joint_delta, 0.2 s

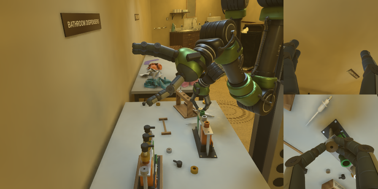R joints -58 -22 122 -40 -100 -94, 264 -58 149, -1 1 -100, -82 57 1, 17, tips 0 -18 142, 12 16 145, -12 17 145. L joints 35 3 141 -11 -87 -46, 512 495 521, 96 28 -8, -25 64 -73, 126, tips 0 75 145, 12 -74 147, -12 -74 147. Torso joints 788. Base. Camera 467 962 653, 11 -92 -37, -99 -9 -7

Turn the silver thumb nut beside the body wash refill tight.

R497496503497516482501t500499500i500501500m500501500 L499500500499499500500 B500500500
